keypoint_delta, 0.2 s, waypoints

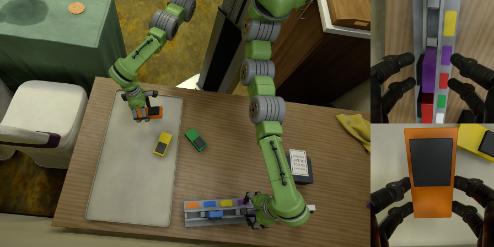R -93 873 398, 21 97 -14, 3 -14 -99, 46, tips 19 -31 146, 18 31 146, -18 31 146, -18 -31 146. L 331 840 1, -3 100 -4, -8 3 100, 43, tips 19 30 146, 18 -30 146, -18 -30 146, -18 29 146. Base. Camera 981, 9 92 37, 100 -10 0

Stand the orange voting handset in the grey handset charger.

R476489499531490474493502509t500522493i500467488m500468489r500531489 L466496516466493512475502513t500500500i500499500m500499500r500501500 B500500500
